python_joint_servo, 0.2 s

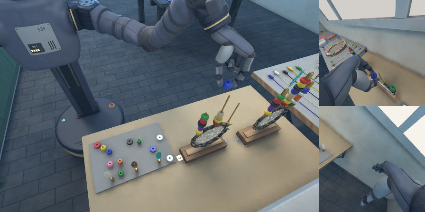R joints 99 51 -67 108 -107 95 -127, 540 -220 1035, 0 0 -100, 100 0 0, 96, tips 15 -12 123, 21 106 124, 4 106 125, -13 107 122, -28 104 102. L joints 83 34 -19 60 17 -99 50, 692 477 1072, 29 -18 -94, -54 -84 0, 9, tips 15 -29 124, 15 -62 125, 7 -43 67, -10 -42 60, -22 -41 54. Torso joints 549. Base. Camera 907 179 1362, -57 27 -77, 41 91 2
right.servo_j([1.723, 0.891, -1.177, 1.889, -1.859, 1.662, -2.218])
right.gripper.move(0.096)
right.move_thumb(0.015, -0.012, 0.123)
right.move_index(0.021, 0.106, 0.124)
right.move_middle(0.004, 0.106, 0.125)
right.move_ring(-0.013, 0.107, 0.122)
right.move_little(-0.028, 0.104, 0.102)
left.servo_j([1.445, 0.596, -0.332, 1.041, 0.289, -1.732, 0.874])
left.gripper.move(0.009)
left.move_thumb(0.015, -0.029, 0.124)
left.move_index(0.015, -0.062, 0.125)
left.move_middle(0.007, -0.043, 0.067)
left.move_ring(-0.010, -0.042, 0.060)
left.move_little(-0.022, -0.041, 0.054)
torso.move(0.549)
base.move(0.000, 0.000, 0.000)

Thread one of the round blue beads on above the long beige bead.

right.servo_j([1.722, 0.892, -1.177, 1.888, -1.859, 1.661, -2.220])
left.servo_j([1.521, 0.552, -0.341, 0.876, 0.285, -1.697, 0.856])
left.gripper.move(0.000)
left.move_thumb(0.016, -0.033, 0.123)
left.move_index(0.016, -0.058, 0.124)
left.move_middle(0.007, -0.044, 0.067)
left.move_ring(-0.010, -0.042, 0.059)
left.move_little(-0.021, -0.041, 0.054)
